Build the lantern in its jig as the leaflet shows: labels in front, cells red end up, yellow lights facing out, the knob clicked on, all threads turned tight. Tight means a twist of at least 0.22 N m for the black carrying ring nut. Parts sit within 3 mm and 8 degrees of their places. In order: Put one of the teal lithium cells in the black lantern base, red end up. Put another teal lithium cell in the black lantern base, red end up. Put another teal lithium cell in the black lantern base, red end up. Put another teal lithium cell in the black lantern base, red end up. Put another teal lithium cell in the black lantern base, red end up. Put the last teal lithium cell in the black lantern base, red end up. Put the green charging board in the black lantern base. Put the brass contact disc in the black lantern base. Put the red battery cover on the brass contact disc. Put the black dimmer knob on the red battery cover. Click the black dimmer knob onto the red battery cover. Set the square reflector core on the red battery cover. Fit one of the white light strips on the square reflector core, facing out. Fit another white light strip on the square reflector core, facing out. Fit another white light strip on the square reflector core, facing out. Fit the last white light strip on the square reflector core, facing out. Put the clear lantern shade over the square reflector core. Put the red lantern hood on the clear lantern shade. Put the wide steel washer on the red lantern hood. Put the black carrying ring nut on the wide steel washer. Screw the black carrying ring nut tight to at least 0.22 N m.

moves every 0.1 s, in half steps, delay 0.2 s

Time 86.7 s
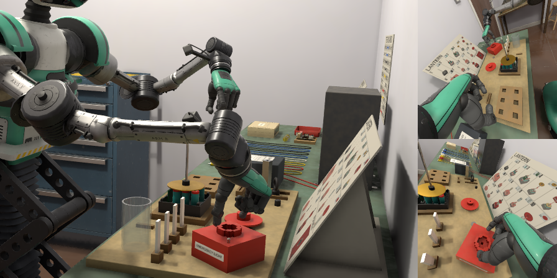C511 R515586494479595523574500568034t515513624i515580625m507543574r490540566l478539559e432540493 L504556626483598492465502594016t517475607i517431608m506456574r490460566l479461560e446551693

L509488533
hold
L501500502
hold
hold
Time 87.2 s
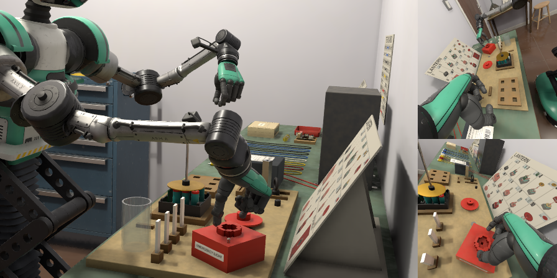C511 R515586494479595523574500568034t515513624i515580625m507543574r490540566l478539559e432540493 L507552638484599495476501597016t517475607i517431608m506456574r490460566l479461560e448547695

R500510500
R499522498
R497528499
R497524499
R498514501 L498498501
hold
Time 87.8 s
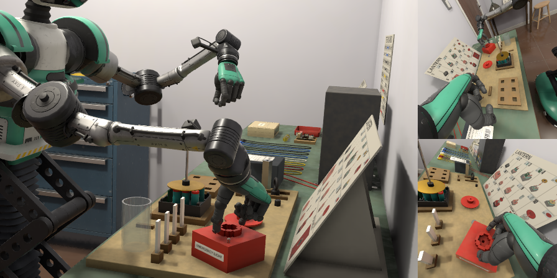C511 R515590494479595523574500568034t515513624i515580625m507543574r490540566l478539559e432541494 L507552638484599496476500597016t517475607i517431608m506456574r490460566l479461560e448547695

hold
R500502500
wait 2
Rt500506500i500495500
hold
Ri500495500
Rt499505500i500495500
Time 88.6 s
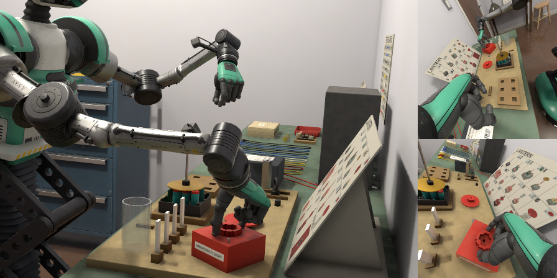C511 R515591494479595523574501568033t515513624i515579625m507543574r490540566l478539559e432541494 L507552638484599496476500597016t517475607i517431608m506456574r490460566l479461560e448547695

Ri500500501
Rt499504500i500501500
Rt500504499i501495499
R500502500t500509499i501489498m500500497r500501498l501501498
Rt501514498i502484497r500500497
Rm500500497l501501497
R500490500t500515497i501485497m500500497r500500497
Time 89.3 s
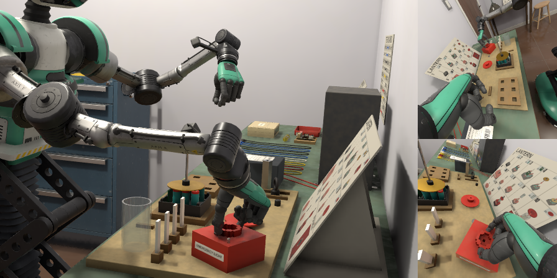C511 R515591494479595523574500568025t516519624i515574625m507543572r490541564l479539558e432541494 L507552638484599496476500597016t517475607i517431608m506456574r490460566l479461560e448547695

R498472501m500500497r500500497l500500498
R497450505500504500500t500512498i501487498m500500497l500500498
R492438515500508500500t501508499i501491499m500500497r499500497l500500498
R486428530500514500500t501507499i501492499m500500497l500501498e455514460
R481418544502520499500t501508499i501490499m500500497r500501498l500501498
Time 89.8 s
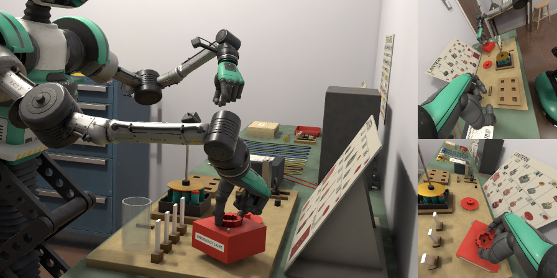C511 R514585494479595523575501566025t515519624i515574625m507544568r491540560l479540555e431541492 L507552638484599496476500597016t517475607i517431608m506456574r490460566l479461560e448547695

R474410557502526499500t501510498i502489498m500501498r500501498l500501498
R474406561502528499500t501512498i502487498m500501498
R474406563500528500500t501514498i502486497r500501498l500501499
R476406562502528499500t501515497i501485497m500501499
R474408563503530501500r500501499 L500500500
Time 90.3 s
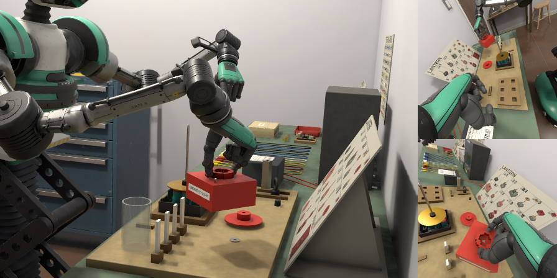C511 R509564507485595527586500550026t516519624i515574626m507544564r490541557l478541552e419545483 L507552638484599496476500597016t517475607i517431608m506456574r490460566l479461560e448547695

R473410566503530501500r499502499
R471416572501532502500
R468424578500536500500
R464434585500540500500
R463444592502542499500
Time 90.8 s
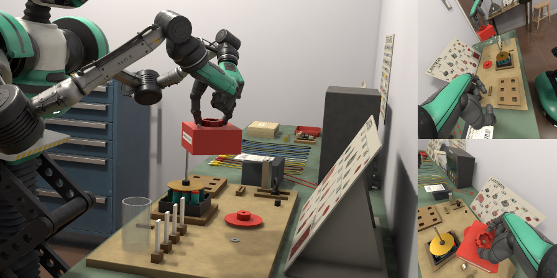C511 R503542524493595530597499526026t516519624i515573625m507545563r490543556l478542551e416542479 L507552638484599496476500597016t517475607i517431608m506456574r490460566l479461560e448547695

R460454597503544501500
R461460599503546501500
R464480590501542502500
R471512572500532500500
R479544547500520500500
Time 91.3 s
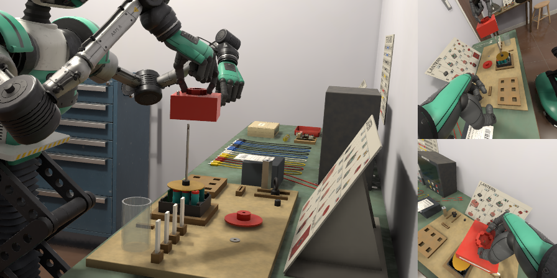C511 R494530547505595532599498488026t516519624i515573625m507545563r490543556l478542551e422538482 L507552638484599496476500597016t517475607i517431608m506456574r490460566l479461560e448547695

R490566520
R497570503501502502500e474528490
R499564498e470524486
R499542498
R498522501
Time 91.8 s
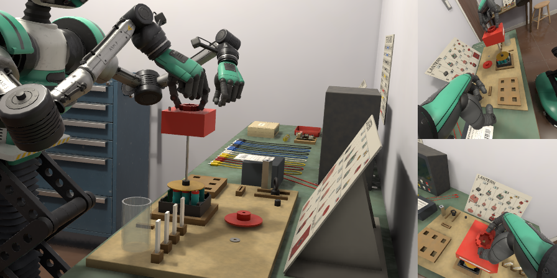C511 R491542555509595531597499476026t516519624i515573625m507545563r490543556l478542551e424542485 L507552638484599496476500597016t517475607i517431608m506456574r490460566l479461560e448547695

hold
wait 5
R500502500
R497504499
R497506499
R498506501
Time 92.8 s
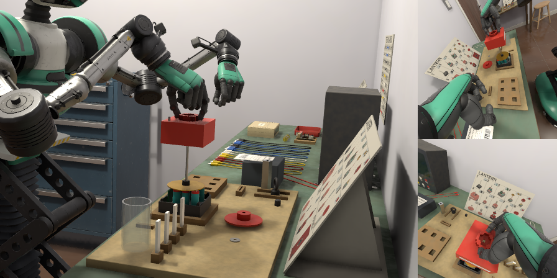C511 R491547555509595531597499476026t516519624i515573625m507545563r489543556l478542551e421544484 L507552638484599496476500597016t517475607i517431608m506456574r490460566l479461560e448547695

R500508500
R500508500
hold
hold
hold
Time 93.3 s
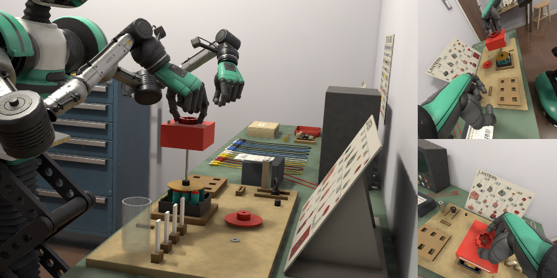C511 R491549555508595531597499476026t516519624i515573625m507545563r490543556l478542551e420545484 L507552638484599496476500597016t517475607i517431608m506456574r490460566l479461560e448547695

R500522500
R500548500
R497572499
R498598501
R499632503498500507500
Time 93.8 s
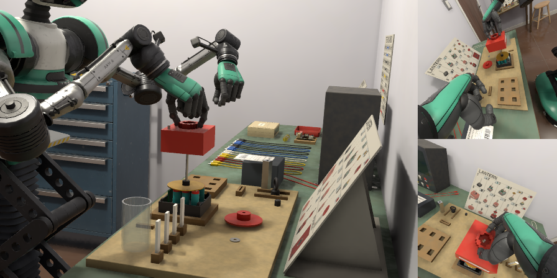C511 R491551555511594531597497476026t517518624i515573625m507545563r489543556l478542551e418546483 L506552638484599496476500597016t517475607i517431608m506456574r490460566l479461560e448547695

R506596500
R497570499
R496552499e480510496
R498534501499500498500
R503520501
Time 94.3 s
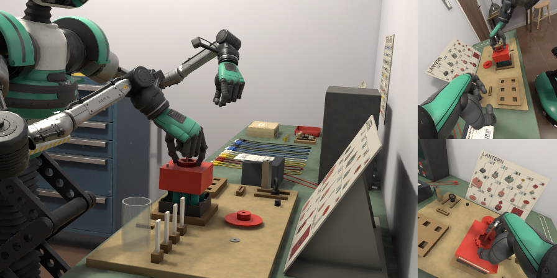C511 R490575555508595530597499477026t516518624i515573625m507545563r489543556l478542551e410554483 L507552638484599496476500597016t517475607i517431608m506456574r490460566l479461560e448547695

R501512502
R500510500
R498510501
R498510501
R498508501
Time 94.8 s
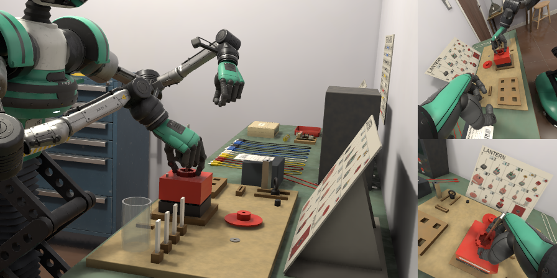C511 R491580555509595530597498477026t516518624i515573625m507545563r489543556l478542551e408555482 L507552638484599496476500597016t517475607i517431608m506456574r490460566l479461560e448547695

hold
R500502500
hold
Rt502515498
Rt501508499i501493499
R500500500t499500500i500500501
Rt500499500i500501500
Rt500498500i500501500
R500500500t500498500i500502500
R500498500t500497500i500503500
R500486500t500495500i500507499m500499504r500498504l501498502
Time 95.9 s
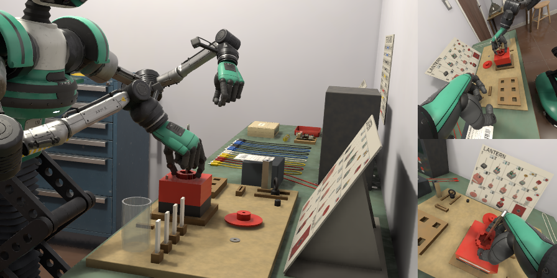C511 R490581555509595530597498477029t516516624i515575626m507545563r489543556l478542551e408555482 L507552638484599496476500597016t517475607i517431608m506456574r490460566l479461560e447547695

R500464500m500498507r500499503l500499503
R500438500t499499500i500503500m500498507r500498507l501498506
R500418500m500500506r500500504
R500408500i500499500m500500504r500500504l500500503
R500404500t500501500m500500503r500500502l500500502e537466503
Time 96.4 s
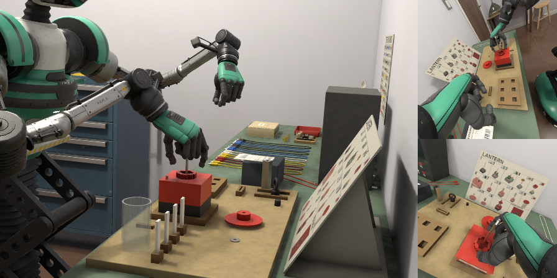C511 R490573555509595530597498477035t515512624i515582625m507543570r490541561l478540556e410554482 L507552638484599496476500597016t517475607i517431608m506456574r490460566l479461560e448547695

R500404500r500500502e539462504
R500404500e540462506
R498406501r500499501l501500501e541462510
R500406500r500499501e540460512
R501406502e540456514
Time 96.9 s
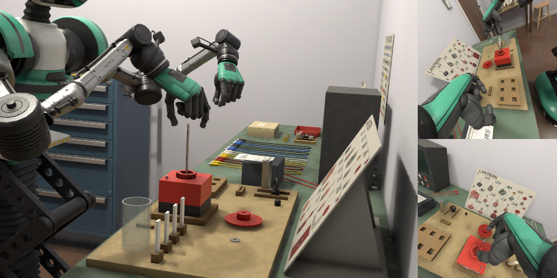C511 R490549555509595531597498476034t515513624i515581625m507543574r490541565l478539559e419546483 L507552638484599496476500597016t517475607i517431608m506456574r490460566l479461560e448547695

R501406504
R507428523502506499500r500500501
R517466553504514499500
R527508582504522499500
R531534595505524496500
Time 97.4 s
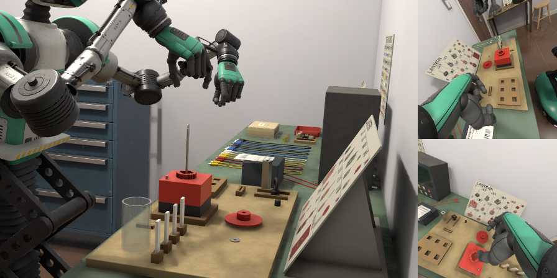C511 R491529557510595531597498475034t515513624i515581625m507543574r490540566l479539559e429535488 L507552638484599496476500597016t517475607i517431608m506456574r490460566l479461560e448547695

R531548597505524496500
R533552595507524496500
R535556588507526496500e534508573
R543564581507528496500e530488560
R553570565505528496500e526472546
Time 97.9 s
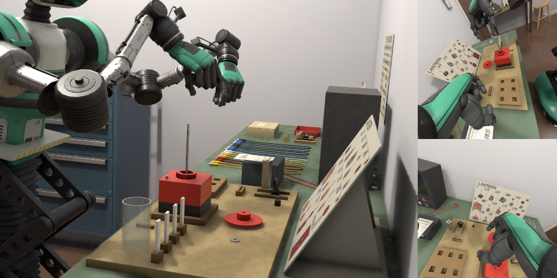C511 R500537581519593533589498455034t515513624i515581625m507543574r490540566l479539560e441536506 L507552638484599496476500597016t517475607i517431608m506456574r490460566l479461560e448547695

R565576544507528496500e519486544
R572578521507528496500e509510541
R575580499507526496500e503524535
R578578481504524494500e500526525
R578576468504524494500e498526520
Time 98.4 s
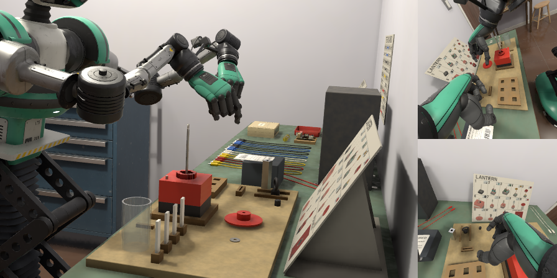C511 R515555594529590531576498435034t515513624i515581625m507543574r490540566l479539560e447534519 L507552638484599496476500597016t517475607i517431608m506456574r490460566l479461560e448547695

R579574464504522494500e499524521
R578574460505522496500e499520523
R578576460505522496500e500518532
R576576461504522494500e500512540
R565580466503518495500e503500541
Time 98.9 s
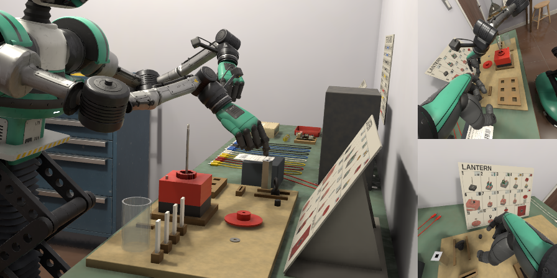C511 R535574586538588528562499421034t515513624i515581625m507543574r490540566l479539560e447540526 L507552638484599496476500597016t517475607i517431608m506456574r490460566l479461560e448547695

R546586474503512497500e506492538
R528582483501508497500e502502531
R511568490e495514525
R503548495
R499522498
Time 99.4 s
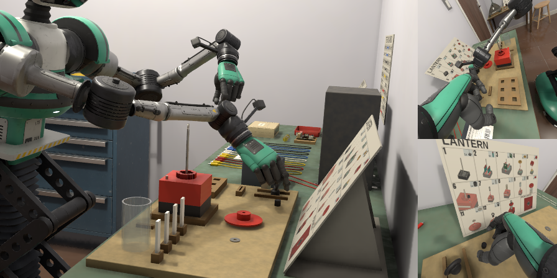C511 R548594580543587525552499415034t515513624i515581625m507543574r490540566l479539560e448540536 L507552638484599496476500597016t517475607i517431608m506456574r490460566l479461560e448547695

hold
hold
hold
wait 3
R500510500t500506500i500494500
R500520500t500511500i500489500
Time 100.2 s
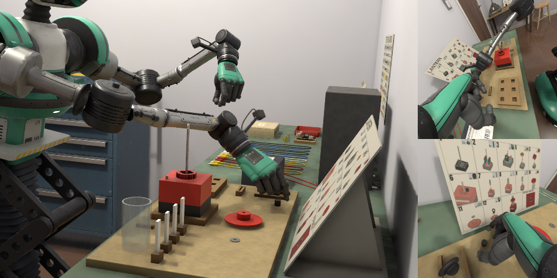C511 R548598580543587525552499415034t515513624i515581625m507543574r490540566l479539560e447542538 L507552638484599496476500597016t517475607i517431608m506456574r490460566l479461560e448547695

R500526500t500511500i500488500
R500520500t500502500i500498500
R500512500t500506499i501493499m500500499r500500498l500500499
Rt500502500i500497500m500500501r500499500l500499500
Rt500503500r500500501
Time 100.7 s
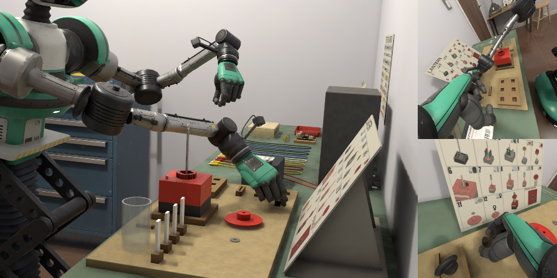C511 R548603580543587525552499415019t515523624i515571625m507543574r490540566l479539560e446544540 L507552638484599496476500597016t517475607i517431608m506456574r490460566l479461560e448547695

Rt500502500i500497500m500501500r500500501
Rt500501500i500500501m500501500
Rt500504500i500496500l500501500
Ri500495500
Rt500504500i501493499
Rt500504500i501495500
Ri501495500
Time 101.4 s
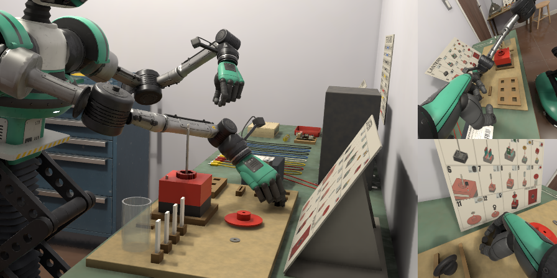C511 R548603579543587525552499415011t515528624i515565626m507544574r490540566l478539560e446544540 L507552638484599496476500597016t517475607i517431608m506456574r490460566l479461560e448547695

Rt500499500i500499500
Rt500504499i500496498m500500499r500500499l501500499
Rt501509497i501491496m500500497r500500497l501500497
Rt501513496i502489496
Rm500500497r500500497l501500497
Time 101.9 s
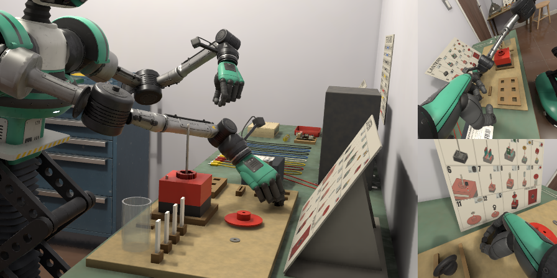C511 R548603579543587525552499415006t515530624i516559625m507544574r490540566l479539559e446544540 L507552638484599496476500597016t517475607i517431608m506456574r490460566l479461560e447547695

R498488501m500500497r500500497l501500498
R500470500m500500497r500500497l500500498
R499452498m500500497r500500497l500500498
R499444498m500500497r500500497l500500498
R494444489500496500500e508476460
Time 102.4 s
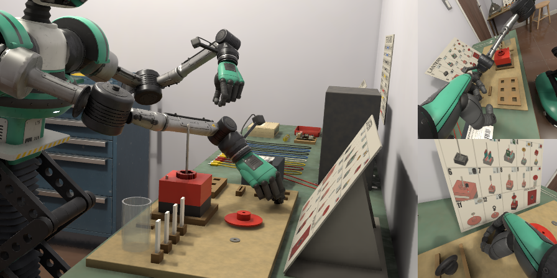C511 R548601579543587525552499415004t515533624i516558625m507544569r490540561l479539555e447544539 L507552638484599496476500597016t517475607i517431608m506456574r490460566l479461560e448547695

R488446476500492500500m500500497r500501498l500501498
R474450454500482500500
R460458427500472500500t502511497m500500497r500501498
R447464408500466500500
R441468401501462502500m500501499r500501499l500501499e440484353
